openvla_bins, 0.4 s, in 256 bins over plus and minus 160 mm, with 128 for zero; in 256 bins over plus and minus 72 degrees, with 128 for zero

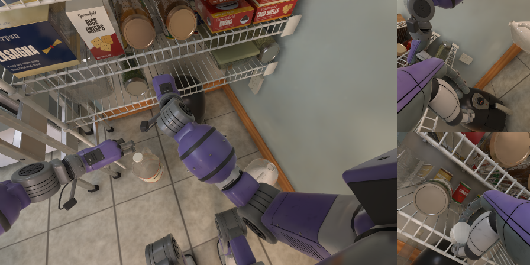R -125 -139 568, -15 -5 99, -25 -96 -9, 35, tips 16 21 124, 24 70 125, 5 71 125, -10 43 56. L -249 65 551, 10 -4 99, -86 50 11, 30, tips 15 -24 124, 23 -69 125, 6 -70 126, -10 -40 66. Camera 1009, 0 -47 -89

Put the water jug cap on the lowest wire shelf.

114 97 150 127 128 128 54 128 128 128 128 128 128 128 128 128 128 128 128 128 128 128 128 128 128 82 128 128 128 128 128 128 128 128 128 128 128 128
